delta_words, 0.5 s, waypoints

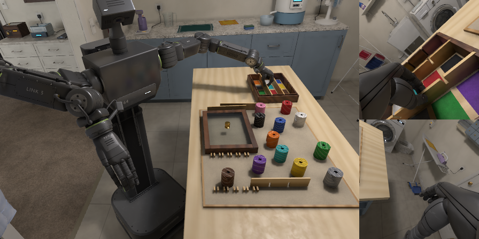R -174 453 409, 0 100 0, 65 0 -76, 81, tips 13 -10 103, 18 89 104, 3 90 105, -11 90 102, -24 88 86. L 470 671 1232, 4 100 4, -100 4 -3, 5, tips 12 -30 105, 18 -48 106, 7 -49 106, -9 -36 47, -18 -35 43. Base. Camera 723, -4 59 81, 100 7 0

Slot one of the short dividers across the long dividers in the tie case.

R right 0 L left 13 up 62 near 87 cw 13 tipleft 1 open 11t500506500i502494500m498495500r500502505l501503505 B500500499
